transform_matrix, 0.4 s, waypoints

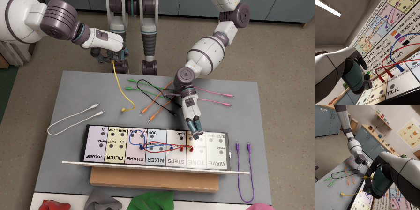R 501 -4 394, 8 5 -100, -13 99 4, 0, tips 24 43 134, 27 68 136, 8 56 78. L 669 321 132, 70 32 -63, -65 -6 -75, 7, tips 24 -39 133, 26 -78 136, 9 -55 93. Base. Camera 1039 150 1194, -43 1 -90, -4 100 3
right matrix: -0.988 -0.130 0.084 0.501 -0.126 0.991 0.049 -0.004 -0.089 0.038 -0.995 0.394; gripper: 0.000; thumb: 0.024 0.043 0.134; index: 0.027 0.068 0.136; middle: 0.008 0.056 0.078
left matrix: 0.278 -0.654 0.704 0.669 -0.946 -0.059 0.320 0.321 -0.168 -0.754 -0.635 0.132; gripper: 0.007; thumb: 0.024 -0.039 0.133; index: 0.026 -0.078 0.136; middle: 0.009 -0.055 0.093
base: 0.000 0.000 0.000

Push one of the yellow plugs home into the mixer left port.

right matrix: -0.873 -0.235 0.426 0.588 -0.186 0.970 0.155 0.076 -0.450 0.056 -0.891 0.300; thumb: 0.025 0.053 0.129; index: 0.029 0.058 0.130
left matrix: 0.277 -0.654 0.704 0.669 -0.946 -0.059 0.318 0.322 -0.167 -0.755 -0.635 0.132; thumb: 0.024 -0.038 0.133
